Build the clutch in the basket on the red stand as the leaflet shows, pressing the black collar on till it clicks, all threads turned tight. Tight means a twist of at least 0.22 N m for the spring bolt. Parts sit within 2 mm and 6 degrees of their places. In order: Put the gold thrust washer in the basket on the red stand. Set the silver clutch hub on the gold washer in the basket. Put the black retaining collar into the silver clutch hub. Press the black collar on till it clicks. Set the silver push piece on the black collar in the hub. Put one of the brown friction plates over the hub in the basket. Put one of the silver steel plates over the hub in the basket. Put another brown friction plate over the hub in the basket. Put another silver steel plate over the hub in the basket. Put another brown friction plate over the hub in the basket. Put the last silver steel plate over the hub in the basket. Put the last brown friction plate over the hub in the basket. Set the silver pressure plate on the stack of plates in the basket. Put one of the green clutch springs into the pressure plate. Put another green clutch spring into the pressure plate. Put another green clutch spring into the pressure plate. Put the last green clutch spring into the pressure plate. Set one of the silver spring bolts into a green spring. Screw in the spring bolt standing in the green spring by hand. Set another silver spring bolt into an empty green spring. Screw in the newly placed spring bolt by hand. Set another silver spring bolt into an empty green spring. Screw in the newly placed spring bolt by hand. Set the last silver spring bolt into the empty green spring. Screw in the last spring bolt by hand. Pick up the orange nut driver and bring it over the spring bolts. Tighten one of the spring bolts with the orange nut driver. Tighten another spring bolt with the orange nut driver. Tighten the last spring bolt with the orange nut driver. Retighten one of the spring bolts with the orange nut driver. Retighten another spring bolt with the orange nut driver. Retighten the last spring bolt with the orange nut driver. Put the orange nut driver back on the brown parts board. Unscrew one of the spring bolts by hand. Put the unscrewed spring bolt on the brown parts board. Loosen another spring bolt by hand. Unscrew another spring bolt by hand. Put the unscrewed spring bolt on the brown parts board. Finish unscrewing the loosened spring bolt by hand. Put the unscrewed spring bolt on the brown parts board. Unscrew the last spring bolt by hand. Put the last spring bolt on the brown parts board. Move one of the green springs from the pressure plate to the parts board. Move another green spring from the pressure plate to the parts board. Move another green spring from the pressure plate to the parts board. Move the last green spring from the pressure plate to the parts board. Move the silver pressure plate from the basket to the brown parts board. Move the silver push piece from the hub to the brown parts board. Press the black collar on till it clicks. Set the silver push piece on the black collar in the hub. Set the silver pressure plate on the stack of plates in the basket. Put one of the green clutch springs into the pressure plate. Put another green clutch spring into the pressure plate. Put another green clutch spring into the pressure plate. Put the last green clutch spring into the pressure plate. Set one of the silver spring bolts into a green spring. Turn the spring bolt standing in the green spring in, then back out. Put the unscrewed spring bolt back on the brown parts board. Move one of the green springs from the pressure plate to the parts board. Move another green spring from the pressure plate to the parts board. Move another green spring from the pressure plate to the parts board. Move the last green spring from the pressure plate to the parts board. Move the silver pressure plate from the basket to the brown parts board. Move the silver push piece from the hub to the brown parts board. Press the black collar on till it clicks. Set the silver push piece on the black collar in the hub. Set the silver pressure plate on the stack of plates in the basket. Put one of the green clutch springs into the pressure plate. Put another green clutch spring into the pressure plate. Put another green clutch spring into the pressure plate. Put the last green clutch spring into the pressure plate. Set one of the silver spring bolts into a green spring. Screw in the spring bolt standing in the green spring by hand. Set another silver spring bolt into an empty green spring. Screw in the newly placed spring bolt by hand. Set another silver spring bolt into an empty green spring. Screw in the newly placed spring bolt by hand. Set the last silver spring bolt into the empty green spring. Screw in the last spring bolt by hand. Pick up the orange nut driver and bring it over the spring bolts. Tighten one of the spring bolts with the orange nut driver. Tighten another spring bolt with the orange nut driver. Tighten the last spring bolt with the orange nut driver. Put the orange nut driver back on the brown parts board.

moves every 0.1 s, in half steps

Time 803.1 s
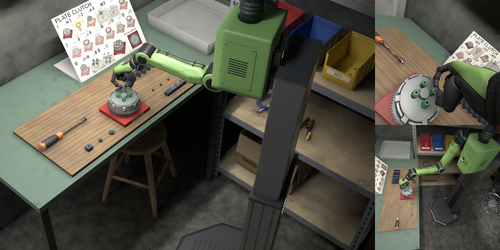C543 R450832664500600500414500551000t511536607i526552609m507545570r490542562e540786626

Rt506506496i495494495
Rt507506496
Rt506507496i498493495
Rt505507496
Rt505508496
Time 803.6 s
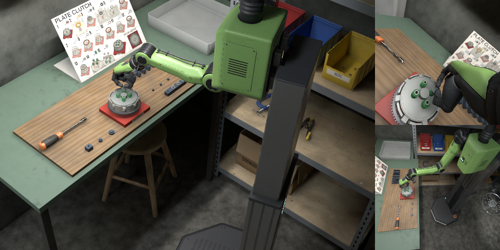C543 R450832664500600500414500551000t516535607i520554609m507545570r490542562e540786626

hold
Rt502499499i499501499
Rt502498499i498504499
Rt501497499i498505499
Rt498498500i500504500
